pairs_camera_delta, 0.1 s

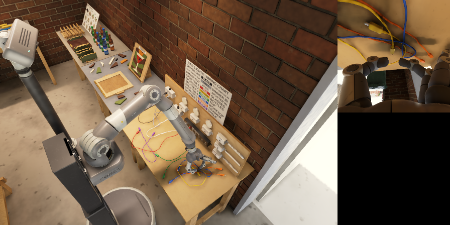R 207 399 1511, 29 86 42, 87 -42 26, 24, tips 0 -25 158, 30 122 159, 0 22 160, -30 124 157. Base. Camera 2280, 0 -67 -74

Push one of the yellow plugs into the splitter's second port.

position x=+2 y=+7 z=+4 rotation rx=+0.0 ry=+0.0 rz=-0.1 grip=+1 thumb thumb_x=+0 thumb_y=+0 thumb_z=+0 index index_x=+0 index_y=+3 index_z=-3 middle middle_x=+0 middle_y=+0 middle_z=-1 ring ring_x=+0 ring_y=+0 ring_z=+0 | base forward=+0 left=+0 turn_left=+0.0
